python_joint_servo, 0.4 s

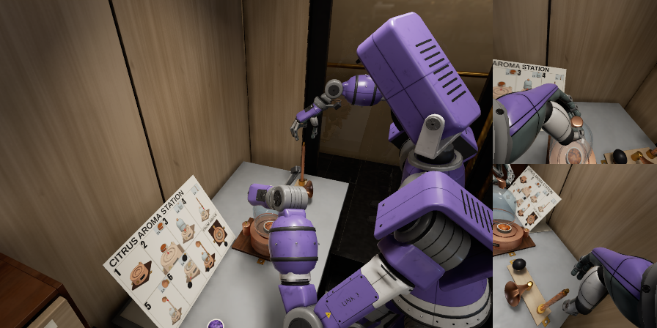R joints 47 92 -36 100 103 -56 -18, 413 -430 1125, 0 0 -100, 91 41 0, 51, tips 15 14 124, 24 80 125, 6 80 125, -10 40 66. L joints 43 28 -38 130 32 -78 82, 424 -18 1123, 7 -70 -71, -99 -10 0, 19, tips 16 -30 124, 23 -64 125, 7 -64 124, -10 -43 56. Torso joints 531. Base. Camera 139 681 1749, 37 -74 -55, -91 -41 -5
right.servo_j([0.822, 1.606, -0.630, 1.752, 1.798, -0.973, -0.323])
right.gripper.move(0.051)
right.move_thumb(0.015, 0.014, 0.124)
right.move_index(0.024, 0.080, 0.125)
right.move_middle(0.006, 0.080, 0.125)
right.move_ring(-0.010, 0.040, 0.066)
left.servo_j([0.758, 0.491, -0.655, 2.273, 0.563, -1.364, 1.429])
left.gripper.move(0.019)
left.move_thumb(0.016, -0.030, 0.124)
left.move_index(0.023, -0.064, 0.125)
left.move_middle(0.007, -0.064, 0.124)
left.move_ring(-0.010, -0.043, 0.056)
torso.move(0.531)
base.move(0.000, 0.000, 0.000)

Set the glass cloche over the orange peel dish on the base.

right.servo_j([0.822, 1.606, -0.631, 1.753, 1.800, -0.972, -0.323])
right.gripper.move(0.052)
right.move_thumb(0.015, 0.013, 0.124)
right.move_index(0.024, 0.081, 0.125)
right.move_ring(-0.010, 0.040, 0.067)
left.servo_j([0.767, 0.405, -0.724, 2.223, 0.484, -1.361, 1.434])
left.gripper.move(0.004)
left.move_thumb(0.018, -0.045, 0.119)
left.move_index(0.022, -0.056, 0.123)
left.move_middle(0.006, -0.056, 0.121)
